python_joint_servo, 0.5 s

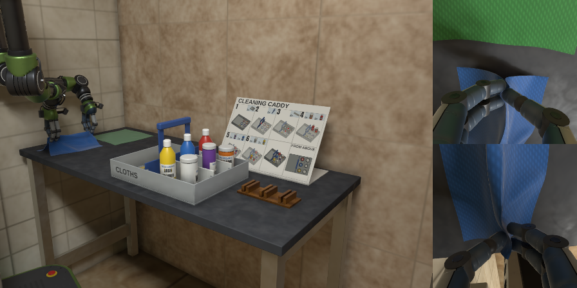R joints -63 1 84 31 -57 127, 236 186 70, 0 0 -100, 26 -97 0, 0, tips 0 -6 146, 12 11 147, -12 11 147. L joints 15 -5 89 40 -86 86, 430 243 68, 0 0 -100, 26 -97 0, 0, tips 0 5 143, 12 -7 145, -12 -7 145. Torso joints 838. Base. Camera -111 -1564 489, 57 78 -26, 81 -59 0
right.servo_j([-1.095, 0.012, 1.459, 0.550, -0.987, 2.210])
right.gripper.move(0.000)
right.move_thumb(0.000, -0.006, 0.146)
right.move_index(0.012, 0.011, 0.147)
right.move_middle(-0.012, 0.011, 0.147)
left.servo_j([0.267, -0.086, 1.557, 0.704, -1.497, 1.505])
left.gripper.move(0.000)
left.move_thumb(0.000, 0.005, 0.143)
left.move_index(0.012, -0.007, 0.145)
left.move_middle(-0.012, -0.007, 0.145)
torso.move(0.838)
base.move(0.000, 0.000, 0.000)

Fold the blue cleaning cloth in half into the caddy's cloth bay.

right.servo_j([-1.083, -0.012, 1.691, 0.499, -1.176, 2.317])
right.move_thumb(0.000, 0.009, 0.139)
right.move_index(0.012, -0.001, 0.142)
right.move_middle(-0.012, -0.002, 0.142)
left.servo_j([0.235, -0.100, 1.777, 0.703, -1.635, 1.664])
left.move_thumb(0.000, -0.002, 0.140)
left.move_index(0.012, -0.002, 0.142)
left.move_middle(-0.012, -0.002, 0.143)
